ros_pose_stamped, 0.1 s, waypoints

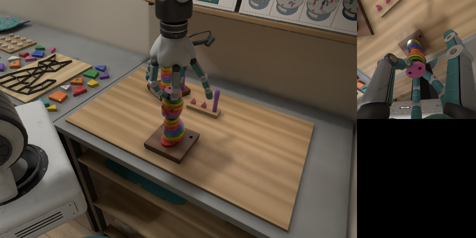R 450 36 211, 0 0 -100, -87 -49 0, 30, tips 0 -26 144, 89 -29 145, 11 19 145, -13 17 145, -89 -29 145. Base. Camera 157 -409 570, 44 62 -65, 83 -56 3
pose: {position: {x: 0.4501, y: 0.0363, z: 0.2111}, orientation: {x: 0.864, y: -0.504, z: -0.001, w: 0.002}}
gripper: {position: 0.0303}
thumb: {thumb_x: 0.0000, thumb_y: -0.0260, thumb_z: 0.1444}
index: {index_x: 0.0894, index_y: -0.0285, index_z: 0.1452}
middle: {middle_x: 0.0113, middle_y: 0.0186, middle_z: 0.1454}
ring: {ring_x: -0.0127, ring_y: 0.0174, ring_z: 0.1453}
little: {little_x: -0.0887, little_y: -0.0290, little_z: 0.1447}
base: {forward: 0.0000, left: 0.0000, turn_left: 0.000}

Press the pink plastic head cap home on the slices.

pose: {position: {x: 0.4505, y: 0.0359, z: 0.2127}, orientation: {x: 0.861, y: -0.508, z: 0.000, w: 0.002}}
gripper: {position: 0.0156}
thumb: {thumb_x: 0.0000, thumb_y: 0.0117, thumb_z: 0.1166}
index: {index_x: 0.0900, index_y: -0.0293, index_z: 0.1445}
middle: {middle_x: -0.0082, middle_y: -0.0125, middle_z: 0.1186}
ring: {ring_x: 0.0102, ring_y: -0.0126, ring_z: 0.1183}
little: {little_x: -0.0887, little_y: -0.0291, little_z: 0.1447}
base: {forward: 0.0000, left: 0.0000, turn_left: -0.001}
